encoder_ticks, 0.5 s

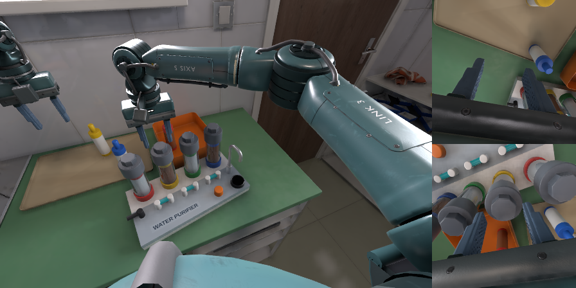R joints 97 2 -94 66 -83 89 54, 509 40 1029, 0 0 -100, -17 99 0, 52. L joints 103 28 -107 41 -74 91 29, 624 316 1062, 0 -1 -100, 30 -95 1, 54. Torso joints 427. Base. Camera 109 -21 1360, 71 -18 -68, -25 -97 0
3147,2074,983,2803,1107,3065,2666,52,3217,2370,829,2520,1206,3085,2382,54,427,0,0,2048

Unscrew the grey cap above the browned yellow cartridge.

3129,2077,962,2810,1101,3037,2963,12,3217,2370,829,2520,1206,3085,2382,54,427,0,0,2048
